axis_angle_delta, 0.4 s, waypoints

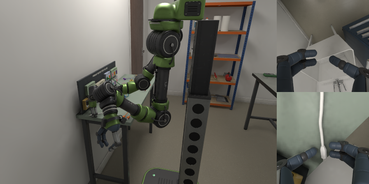R 624 -20 860, 6 0 -100, -66 75 -4, 26, tips 0 -22 129, 12 21 130, -12 21 131. L 253 521 1052, 9 28 -96, -85 52 7, 27, tips 0 22 129, 12 -21 131, -12 -21 130. Base. Camera -25 1064 1544, 24 -90 -37, -97 -26 0

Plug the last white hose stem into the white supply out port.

right position: 0.0 0.0 -0.3; rotation: 0.68 0.68 0.27 0.2; gripper: 1.4; thumb: 0.0 0.6 0.0; index: 0.0 -0.7 0.0; middle: 0.0 -0.6 0.0
left position: 0.1 -0.1 0.0; gripper: 2.7; thumb: 0.0 0.1 0.1; index: 0.0 -0.1 0.0; middle: 0.0 0.0 0.0
base: 0.0 0.0 0.0
